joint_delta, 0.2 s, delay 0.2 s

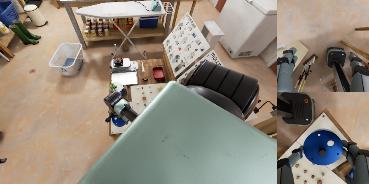R joints -7 -6 100 -6 -93 -7, 381 -209 909, 0 0 -100, 99 11 0, 87, tips 0 -53 146, 12 52 147, -12 51 147. L joints 30 15 84 14 -114 88, 551 337 1086, 0 0 -100, 0 -100 0, 126, tips 0 75 145, 12 -74 147, -12 -74 147. Torso joints 926. Base. Head -50 57. Camera 98 -52 1674, 35 -42 -84, -76 -64 0

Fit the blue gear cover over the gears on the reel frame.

R632608499609368519485t500511500i500492500m500491500 L500500500501500500500 B500500500
